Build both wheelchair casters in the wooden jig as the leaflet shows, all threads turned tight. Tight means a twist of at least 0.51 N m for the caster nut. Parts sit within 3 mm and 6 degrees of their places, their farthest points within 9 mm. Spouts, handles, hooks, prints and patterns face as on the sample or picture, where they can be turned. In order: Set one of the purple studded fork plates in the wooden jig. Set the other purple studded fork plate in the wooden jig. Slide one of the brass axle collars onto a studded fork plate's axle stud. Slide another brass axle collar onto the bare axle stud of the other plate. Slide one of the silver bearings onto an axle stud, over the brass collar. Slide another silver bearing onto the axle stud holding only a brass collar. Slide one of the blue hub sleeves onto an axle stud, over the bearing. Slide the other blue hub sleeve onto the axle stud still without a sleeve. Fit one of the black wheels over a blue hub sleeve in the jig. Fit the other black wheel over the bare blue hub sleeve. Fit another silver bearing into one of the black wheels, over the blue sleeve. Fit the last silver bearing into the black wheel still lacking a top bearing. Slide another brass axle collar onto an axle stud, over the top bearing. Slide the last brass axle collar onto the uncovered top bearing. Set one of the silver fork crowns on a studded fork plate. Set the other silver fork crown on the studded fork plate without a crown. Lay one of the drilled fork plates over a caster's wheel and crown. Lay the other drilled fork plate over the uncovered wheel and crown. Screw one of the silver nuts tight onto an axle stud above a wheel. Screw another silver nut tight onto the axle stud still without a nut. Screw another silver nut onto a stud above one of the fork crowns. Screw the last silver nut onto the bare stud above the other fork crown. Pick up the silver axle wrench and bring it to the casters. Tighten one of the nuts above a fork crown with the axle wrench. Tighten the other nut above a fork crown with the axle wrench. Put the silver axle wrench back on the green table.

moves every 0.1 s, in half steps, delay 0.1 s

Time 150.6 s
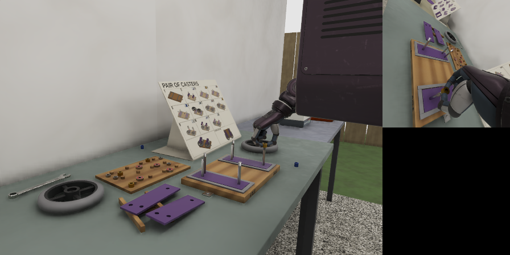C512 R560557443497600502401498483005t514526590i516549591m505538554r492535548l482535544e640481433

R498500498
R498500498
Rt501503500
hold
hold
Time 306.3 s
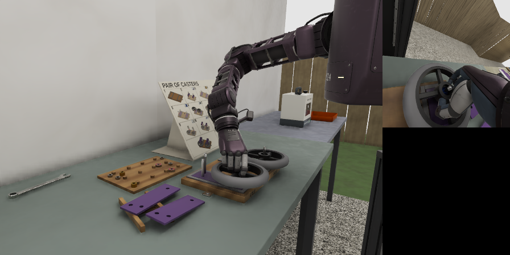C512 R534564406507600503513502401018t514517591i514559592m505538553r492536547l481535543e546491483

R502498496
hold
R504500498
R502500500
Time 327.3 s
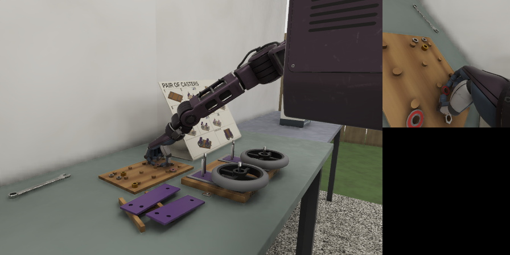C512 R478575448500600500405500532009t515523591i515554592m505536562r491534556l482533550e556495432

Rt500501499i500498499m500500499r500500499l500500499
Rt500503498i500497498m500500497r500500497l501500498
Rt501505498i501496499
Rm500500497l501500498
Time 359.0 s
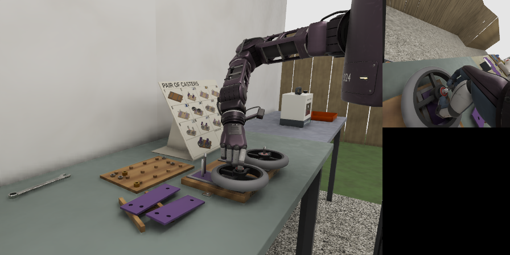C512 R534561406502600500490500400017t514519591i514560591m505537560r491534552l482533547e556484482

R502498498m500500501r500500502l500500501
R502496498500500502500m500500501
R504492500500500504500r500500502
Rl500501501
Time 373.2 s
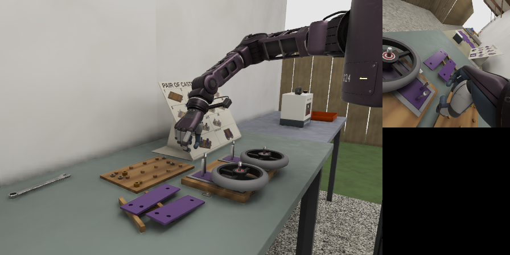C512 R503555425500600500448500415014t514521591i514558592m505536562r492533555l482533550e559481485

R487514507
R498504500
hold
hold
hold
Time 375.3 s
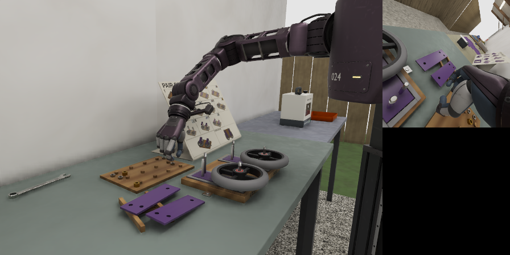C512 R493558417500600500463499407014t514521591i514558592m505536562r492533555l482533550e536482483

hold
hold
hold
hold
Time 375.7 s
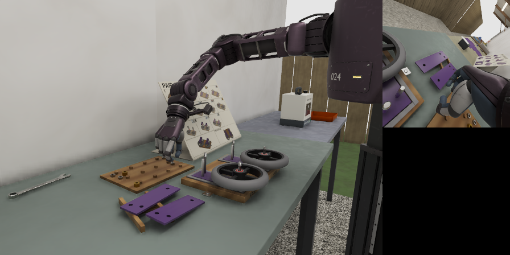C512 R493558415500600500464500407014t514521591i514558592m505536562r492533555l482533550e535482483

hold
hold
hold
R490500501500504500500
R473504508500510500500
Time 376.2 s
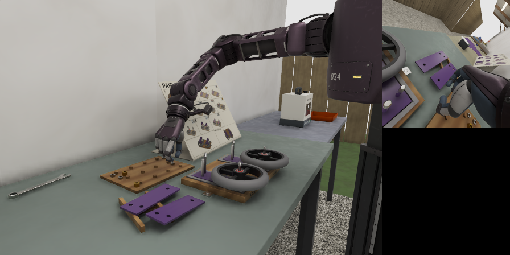C512 R493558416500600500464500407014t514521591i514558592m505536562r492533555l482533550e535482483

R449508515500520500500
R428510521500528500500
R412512526500532500500
R406514529502534500500
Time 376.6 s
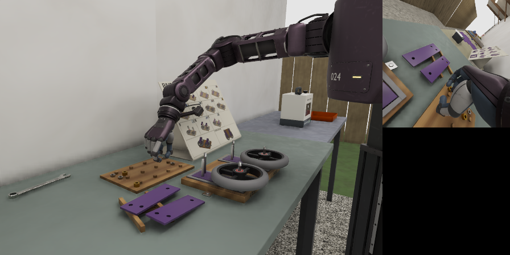C512 R480560419500600499450500413014t514521591i514558592m505536562r492533555l482533550e532485479

R404514531502536502500e474514460
R406512529500536502500e474518456
R420510523500530502500e478522458
R438508520502524502500e483522463
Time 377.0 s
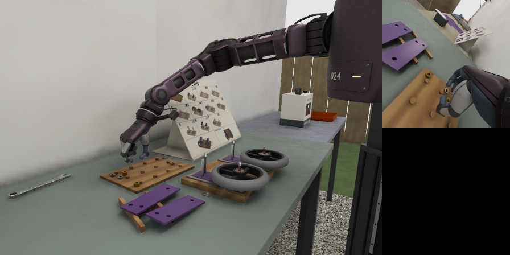C512 R461563426500600499431500428014t514521591i514558592m505536562r492533555l482533550e527489470

R463504511502514502500e488512475
hold
hold
hold
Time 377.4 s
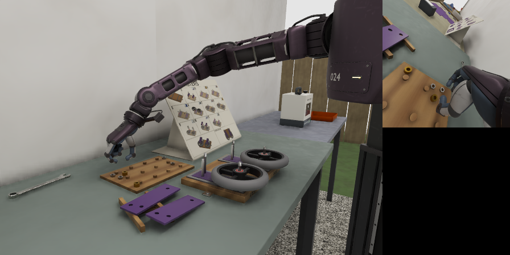C512 R454564428500600500425500434014t514521591i514558592m505536562r492533555l482533550e525491467

R502498498500500500500
hold
hold
R504504500
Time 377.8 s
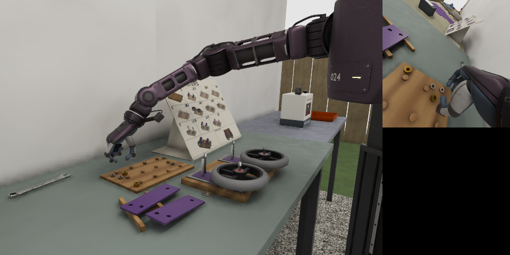C512 R454564428500600500425500434014t514521591i514558592m505536562r492533555l482533550e525491467

R506510501
R508522501
R508530501
R506536501
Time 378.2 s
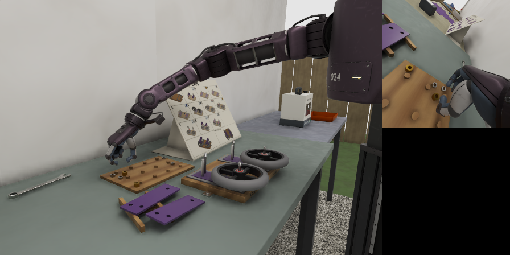C512 R455567428500600500425500434014t514521591i514558592m505536562r492533555l482533550e525492467

R504536500
R504528500
R502516498
R502506498
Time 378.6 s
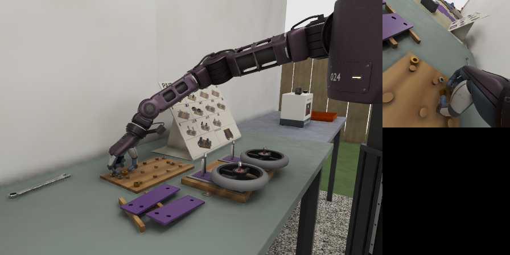C512 R455574429500600500425500434014t514521591i514558592m505536562r492533555l482533550e526498465

hold
hold
Rt500505500i500495500
hold
hold
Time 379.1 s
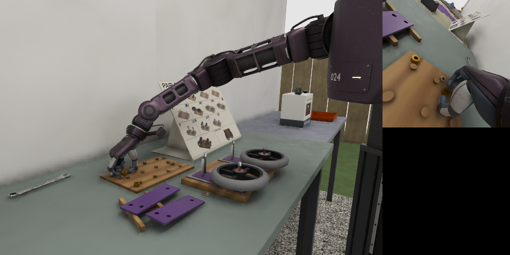C512 R455575428500600500425500434013t514522591i514557592m505536562r492533555l482533550e526498465

Ri500495500
Rt500501500i500495500
Rt500497500i501495500
Rt500498500i500499500
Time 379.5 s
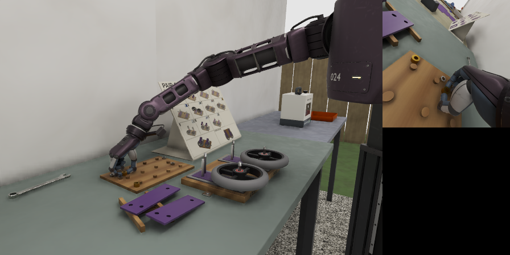C512 R455575428500600500425500434005t514526591i515551592m506536562r492533555l482533550e526498465

Rt500502498i500498498m500500499r500500499l500500499
Rt500504498i500497498m500500497r500500497l501500498
Rt501505498i501496498
Rm500500497l501500498
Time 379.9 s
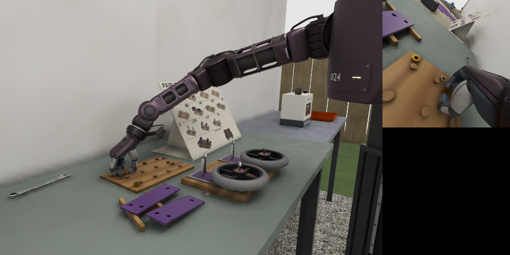C512 R455575429500600500425500434005t514525590i515549591m506537561r492534554l482533549e526498465

Rm500500497r500500498l500500498
Rr500500498l500500498
Rm500500497r500500498l500500498
hold
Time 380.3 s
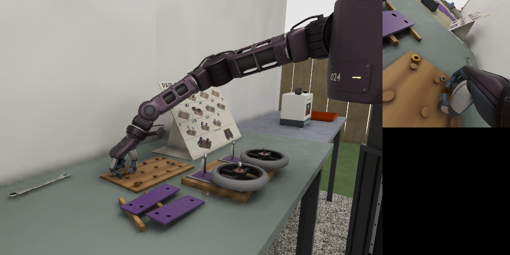C512 R455575428500600500425500434004t515526590i516549591m506537557r492533551l482533547e526498465

Rt500503499r500501498l500500498
R502496498
R502492498
R502484500m500501499r499501499l500501499
R504476500
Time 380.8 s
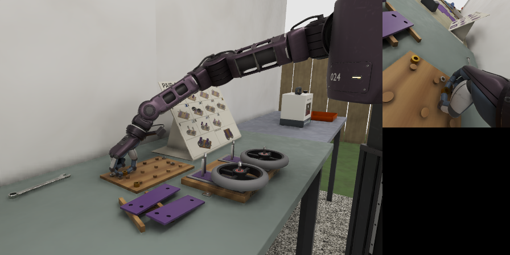C512 R455574428500600500425500434004t515526590i516549591m506537555r492534549l482533544e526498465

R512464497500498500500
R524450494500494500500
R537436489500486500500e512442539
R551426483500482500500
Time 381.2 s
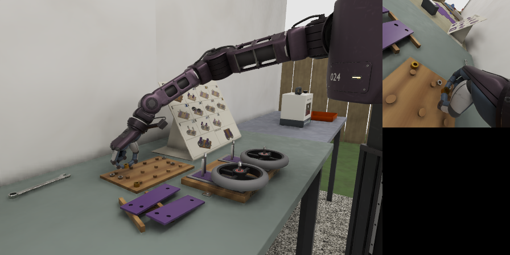C512 R457568428500600500426500433005t515526590i516549591m506538554r491535548l482534544e527492469

R559420481500480500500
R564420480500476500500
R572434479500474498500
R580450477500470498500
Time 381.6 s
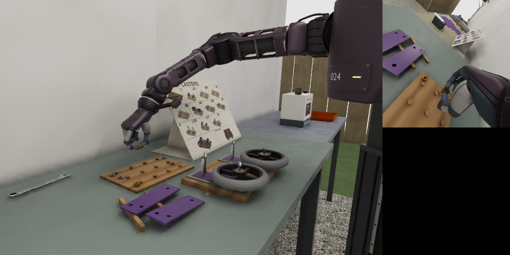C512 R470550424499600500438500422005t515526590i516549591m506538554r491535548l482534544e533478480

R590470474500468498500
R596486471500464500500
R602496469500462500500
R602500469500462498500
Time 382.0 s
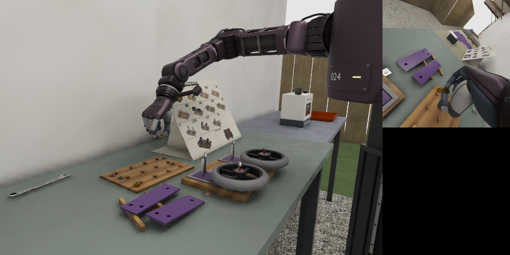C512 R486545420499600500455500411005t515526590i516549591m506538554r491535548l482534544e537477486

R602500469500462498500
R602502471500462498500
R602504471500462498500
R600506469500462500500e498490500
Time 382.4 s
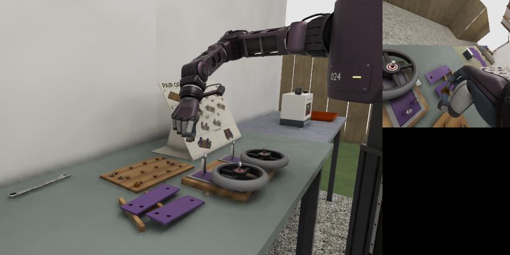C512 R506545414500600500480500402005t515526590i516549591m506538554r491535548l482534544e541478490

R598514469500464500500e491490495
R596518469500466498500e491504491
R584520474500470498500e489510491
R565516482500476498500
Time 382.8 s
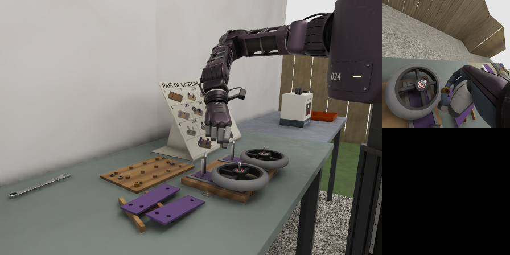C512 R526548408500600500506500400005t515526590i516549591m506538554r491535548l482534544e541477489

R539510488500486500500
hold
hold
R500500498500500498500
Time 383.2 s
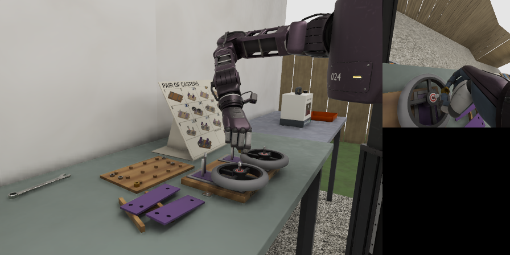C512 R535550406499600500517500401005t515526590i516549591m506538554r491535548l482534544e539478487

hold
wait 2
R502500498
hold
R502504498
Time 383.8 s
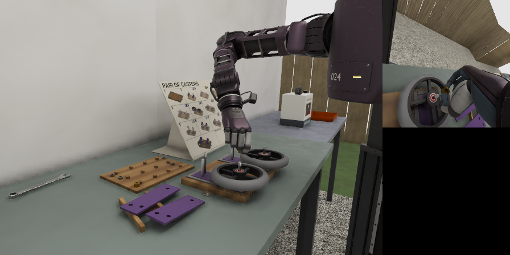C512 R535550406500600500517500401005t515526590i516549591m506538554r491535548l482534544e539478487

R500508498500500502500
R500516498498500502500
R500520498
R500520498498500502500
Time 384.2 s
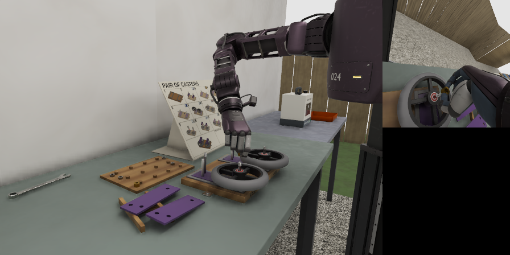C512 R535553406500600499517499401005t515526590i516549591m506538554r491535548l482534544e539479487

R500518498
R502516498
R500512496
R500508498
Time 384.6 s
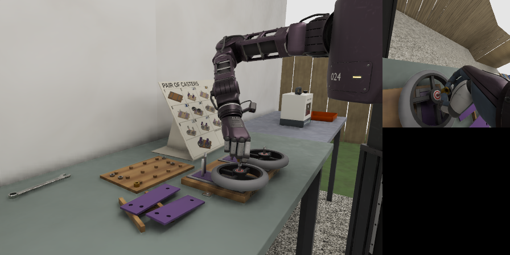C512 R535556406499600498517499401005t515526590i516549591m506538554r491535548l482534544e538482486

R502504498
R502502498
hold
hold
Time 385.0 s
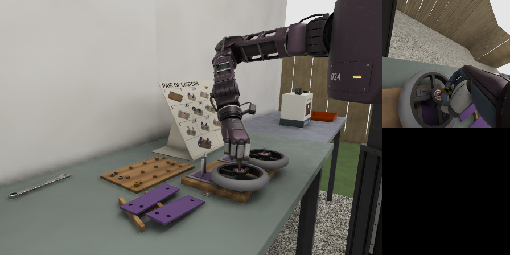C512 R535557406499600498517499401005t515526590i516549591m506538554r491535548l482534544e538482486

R502502498
R502506498
R502514498
R502518498
R500518498
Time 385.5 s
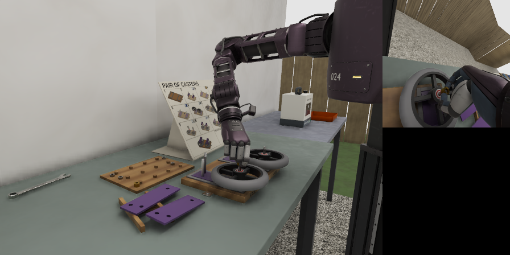C512 R535559406499600498517499401005t515526590i516549591m506538554r491535548l482534544e538483486

R500516498
R502510498
R502506498
R502504498
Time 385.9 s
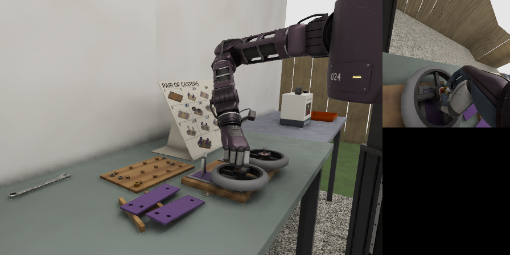C512 R535562406499600498517499401005t515526590i516549591m506538554r491535548l482534544e537485485

hold
hold
Rt500502500
Rt500501500i500499500
